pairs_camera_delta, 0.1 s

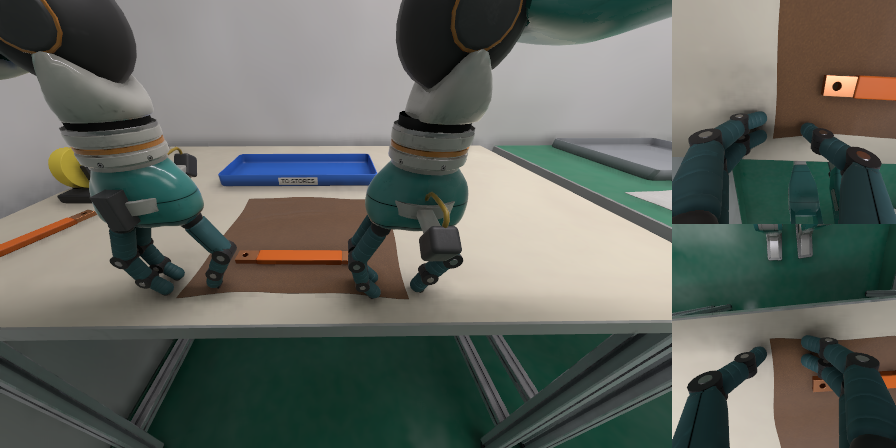R 72 69 271, -1 82 57, -100 -2 2, 37, tips 0 -28 145, 12 27 146, -12 27 147. L -179 66 276, -2 82 57, 100 2 0, 37, tips 0 27 145, 12 -26 146, -12 -27 147. Base. Head 0 34. Camera 226, 0 -83 -56

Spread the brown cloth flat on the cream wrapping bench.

R: position x=+0 y=+1 z=+1 rotation rx=+0.0 ry=+0.0 rz=+0.0 grip=-5 thumb thumb_x=+0 thumb_y=+5 thumb_z=+0 index index_x=+0 index_y=-4 index_z=+0 middle middle_x=+0 middle_y=-5 middle_z=+0 | L: position x=+0 y=+2 z=+1 rotation rx=-0.1 ry=-0.2 rz=+0.2 grip=-4 thumb thumb_x=+0 thumb_y=-4 thumb_z=+1 index index_x=+0 index_y=+4 index_z=+0 middle middle_x=+0 middle_y=+5 middle_z=+0 | base forward=+0 left=+0 turn_left=+0.0
